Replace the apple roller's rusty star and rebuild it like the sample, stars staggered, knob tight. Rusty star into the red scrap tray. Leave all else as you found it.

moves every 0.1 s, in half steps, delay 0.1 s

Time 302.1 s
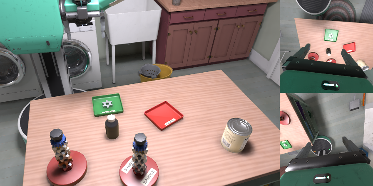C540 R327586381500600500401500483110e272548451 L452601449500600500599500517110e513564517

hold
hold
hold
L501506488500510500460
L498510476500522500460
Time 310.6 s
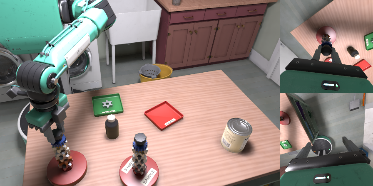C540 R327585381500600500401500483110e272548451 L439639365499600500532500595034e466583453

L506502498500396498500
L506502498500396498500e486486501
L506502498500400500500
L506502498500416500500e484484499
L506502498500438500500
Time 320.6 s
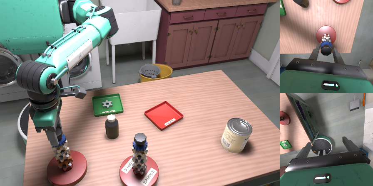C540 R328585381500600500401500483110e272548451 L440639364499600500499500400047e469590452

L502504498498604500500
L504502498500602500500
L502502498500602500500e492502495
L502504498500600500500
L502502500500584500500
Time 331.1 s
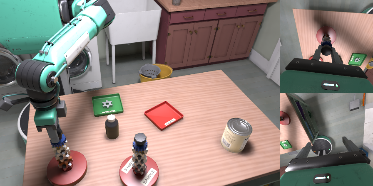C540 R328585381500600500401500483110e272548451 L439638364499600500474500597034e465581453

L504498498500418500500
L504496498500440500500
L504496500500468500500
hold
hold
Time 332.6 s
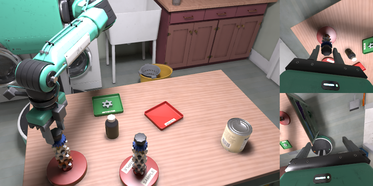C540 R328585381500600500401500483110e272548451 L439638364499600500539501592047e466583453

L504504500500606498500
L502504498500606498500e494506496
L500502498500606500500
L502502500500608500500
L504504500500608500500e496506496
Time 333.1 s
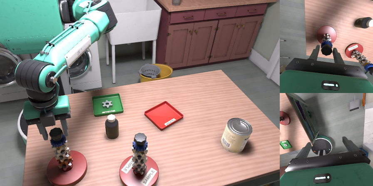C540 R328586381500600500401500483110e272548451 L439638364499600500599501517047e468585453

L504506498500606500500
L502502498500604500500e494504496
L502504498500606500500
L502502498500606500500e494502496
L504504500500606498500
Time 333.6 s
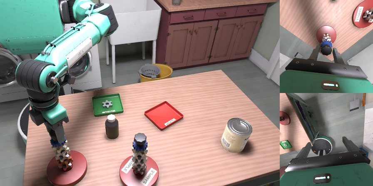C540 R328585381500600500401500483110e272548451 L440638364499600500567500426047e469588452

L504504500500606498500
L502504500500606500500e496506496
L502504498500606500500
L502502498500606500500e492498497
L504504498500604500500
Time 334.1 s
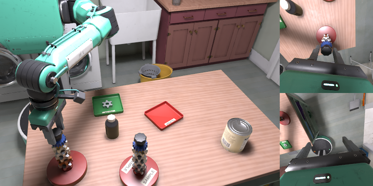C540 R328586381500600500401500483110e272548451 L440638364500600500473500404047e469590452

L504502498500606500500
L504504500500606500500e496504496
L502504500500602500500
L502504498500582500500
L502504498500560500500
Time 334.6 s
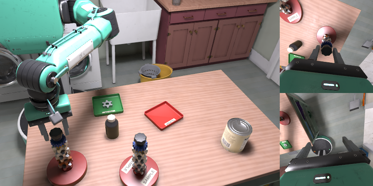C540 R328586381500600500401500483110e272548451 L440638364500600500405500469047e470591452

L502504498500532500500
hold
hold
L502502498500478500460e492490501
L502502498500452500460
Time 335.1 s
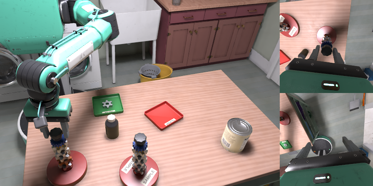C540 R328585381500600500401500483110e272548451 L440638364500600500400500497047e470593452

L502502500500426502460
L504502500500404502490e494490498
L502502500500396500490
L502502500500394502490
L502502500500394502500e492490499
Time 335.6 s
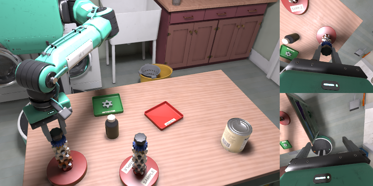C540 R328585381500600500401500483110e272548451 L440638364500600500427500432034e469591452

L502502500500396502500
L502502500500394502500
L502502500500392502500e492488499
L502502500500394502500
L500502500500396500500
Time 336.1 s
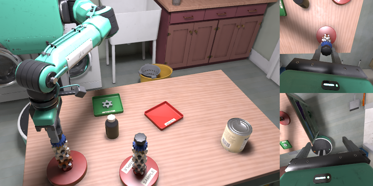C540 R328585381500600500401500483110e272548451 L440638364500600500519500402034e469589452

L500502500500394500500e492488503
L500502498500394502500
L502502498500394500500e488488499
L502502498500394500500
L502502498500396500500e490488501
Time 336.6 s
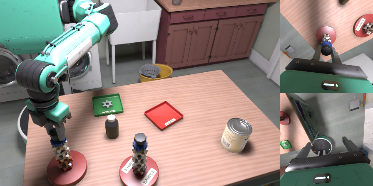C540 R328585381500600500401500483110e272548451 L440638365500600500593500463034e468587453

L502502498500394500500
L502502498500394500500e488486501
L502502498500394500500
L502502498500394500500
L502502498498394500500e490484501
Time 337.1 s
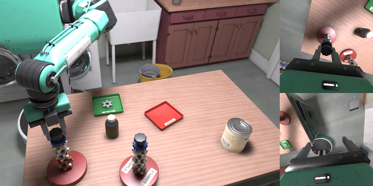C540 R328586381500600500401500483110e272548451 L440638365500600500582500558034e467584453

L502502498498394500500
L502502498500396502500
L502500498500394502500e488484501
L504500498498394500500
L504498498498392500500
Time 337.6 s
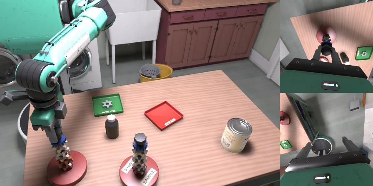C540 R328585381500600500401500483110e272548451 L440638364499600500496500600034e466581453

L504498498498396500500e486484501
L504496498498418500500
L504496498498440500500
L504496498498468500500
hold
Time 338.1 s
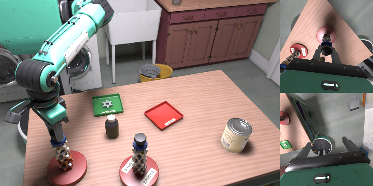C540 R327586381500600500401500483110e272548451 L440638364499600500423499564034e464579454

hold
L502498498500522500513
L500500498500548500500e492500497
L500502498498576500500
L502502498498598500500e500504498
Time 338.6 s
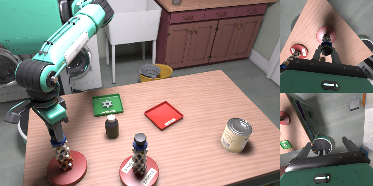C540 R328585381500600500401500483110e272548451 L440638364499600500431499573034e465579454

L502502498500606500500
L502504500500606500500
L502506500500606500500e500508498
L504504498500608500500
L502502498500606500500e496506496
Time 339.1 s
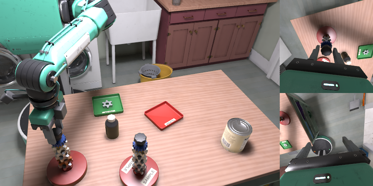C540 R328586381500600500401500483110e272548451 L439638364499600500521500598047e466582453

L502504500500606500500
L502504500500606500500
L502506498500606500500e496506498
L502504498500606500500
L502502498500606500500
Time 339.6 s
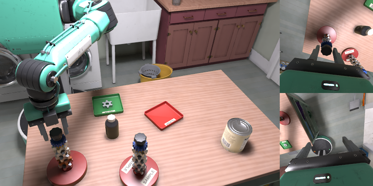C540 R328585381500600500401500483110e272548451 L440638364499600500594501535047e468585453

L504504498500606500500e494504496
L504504498500606498500
L502502500500606498500
L502504500500606500500e496504496
L502504498500606500500
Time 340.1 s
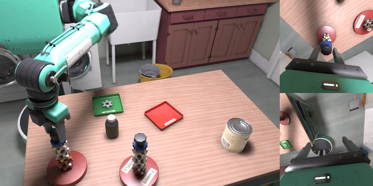C540 R327585381500600500401500483110e272548451 L440638364500600500580500440047e468587453

L502502498500606500500
L502502500500608500500e496504496
L504504498500606500500
L504504498500606500500
L502504498500606500500e494504496
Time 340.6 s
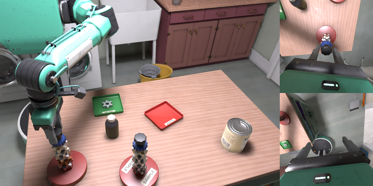C540 R328585381500600500401500483110e272548451 L440638364499600500491500400047e469589452

L502502498500606500500
L502502500500606500500e494498498
L504504500498606500500
L504502498498602500500
L502504498500584500500
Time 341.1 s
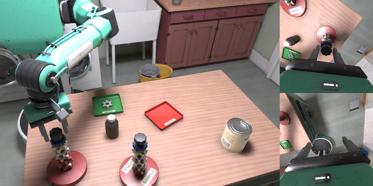C540 R327586381500600500401500483110e272548451 L440638364499600500411499454047e470591452

L500504498500560500500e492498497
L502504498500532500500
hold
L502504500
L502504500500500500500
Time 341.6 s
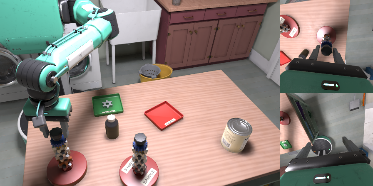C540 R328585381500600500401500483110e272548451 L440638364499600500400499500047e470592452

hold
L502502498500496500460
L502502498500478500460
L504502498500454500465
L502502498500426500500
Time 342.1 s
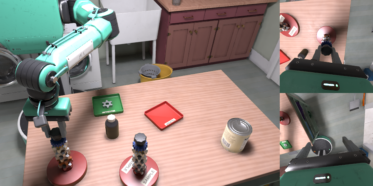C540 R328585381500600500401500483110e272548451 L440638364500600499400500493034e470592452

L502502498500404500500e490488499
L502502498500396502500
L502502498500394502500
L502502498500394502500e490490497
L502502498500394502500
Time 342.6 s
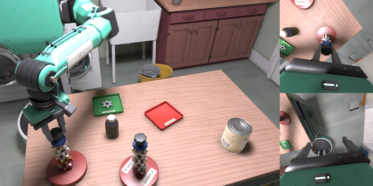C540 R328585381500600500401500483110e272548451 L440638364500600500440500420034e469591452

L502502498500394502500e492490501
L502502498500394502500
L502502498500394502500e492488501
L502502498500394500500
L502502498500394500500
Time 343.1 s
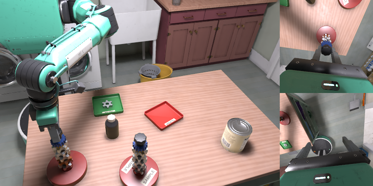C540 R328585381500600500401500483110e272548451 L440638364499600500536500407034e469588452

L502502498500394502500e492488501
L502502498500394500500
L502502498500394500500
L502502498500394502500e492488503
L502502498500394502500
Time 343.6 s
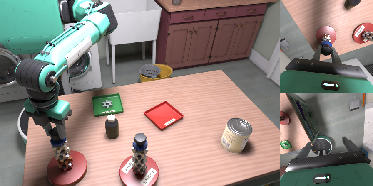C540 R328585381500600500401500483110e272548451 L440638364500600500598500480034e468587453

L502502498500394502500
L502502498500392502500e490486501
L502502498500394502500
L502502498498394500500
L502502498498394500500e490484501
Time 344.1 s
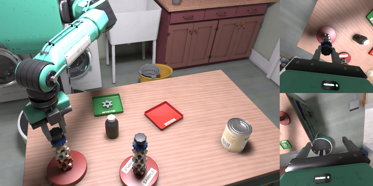C540 R328585381500600500401500483110e272548451 L440638364499600500569500572034e467584453

L502502498498394502500
L502500498498394502500e490484501
L502500498498392502500
L502500498500394502500
L502500498500398500500e482484499
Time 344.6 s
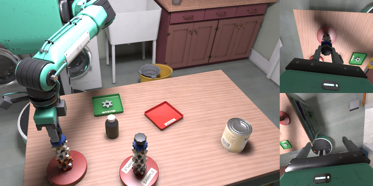C540 R328585381500600500401500483110e272548451 L440637364499600499475500597034e466581454

L502500498500418500500
L502498498500440500500
L504502498500468500500
L504504498500490500500
hold
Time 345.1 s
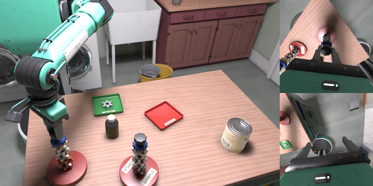C540 R328585381500600500401500483110e272548451 L440637364500600499421500561034e464579454

hold
L502490500
L502476502
L501466510500506500500
L499470520500512500500e505470514
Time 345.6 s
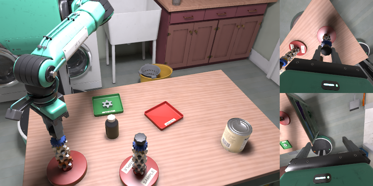C540 R328586381500600500401500483110e272548451 L440634365500600499420500560034e464577454

L496494536500520502500e521468521
L495524552502526502500
L494550565502532500500
L491562573500536500500
L489566575500538502500
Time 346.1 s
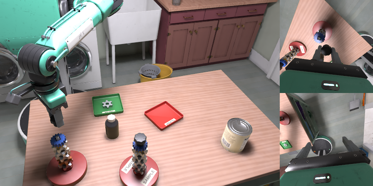C540 R328585381500600500401500483110e272548451 L438635376500600499434500576034e474572462

L491566577502538502500e544504527
L491566575502538500500e536504524
L491568577502540500500e533508522
L491566577502538502500e531512520
L491568577502538502500
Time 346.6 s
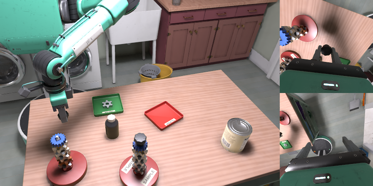C540 R328585381500600500401500483110e272548451 L434653397500600499466501594034e488574470

L491566575500538500500
L491566575500538500500
L490562571502536500500e514514507
L492560565502532500500
L495556542502522500500e510528495
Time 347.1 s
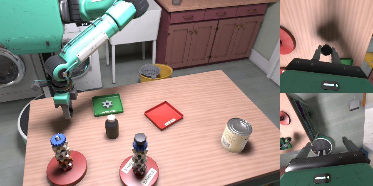C540 R328585381500600500401500483110e272548451 L431670418500600499502501600034e496579475

L497548520500510502500e509542491
L500538506e503534490
L502528500
L502514498500500500500
hold
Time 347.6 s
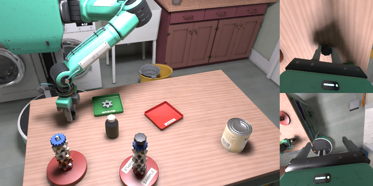C540 R328585381500600500401500483110e272548451 L430681425499600500512501599034e499588474

hold
hold
L502506498
L502508498
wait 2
L502506498500500500528
L502504498
hold
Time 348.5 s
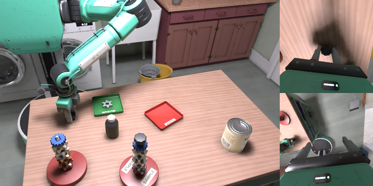C540 R328586381500600500401500483110e272548451 L430682425499600500512500599048e499588474

L502498500
L502488500
L502474498
L502448494500500502500
L503424486500500504500
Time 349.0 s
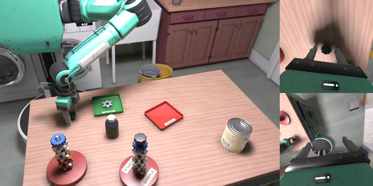C540 R328585381500600500401500483110e272548451 L430679425499600500512501599062e499587475

L508418461503496512500e501472514
L510426439503494520500e501486508
L511434423504492526500e500504498
L512442413502492530500e497514490
L512446411502492532500e491516483
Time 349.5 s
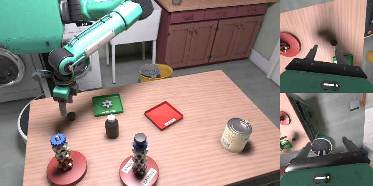C540 R328585381500600500401500483110e272548451 L432658413485599501508500600062e501583479

L512444411502492532500e484516477
L512444411500492530500
L512444411500492530500
L512444413500490530500
L512444411498490530500
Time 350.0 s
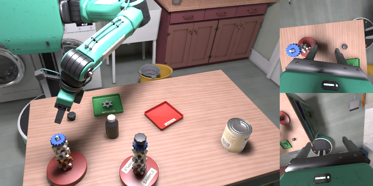C540 R328585381500600500401500483110e272548451 L435641389457590501501500600062e498589473

L512448413498492528500e453512457
L513456419498492526500e447510453
L512484435499494522500e454518463
L509514453499494516500
L506530474499496508500
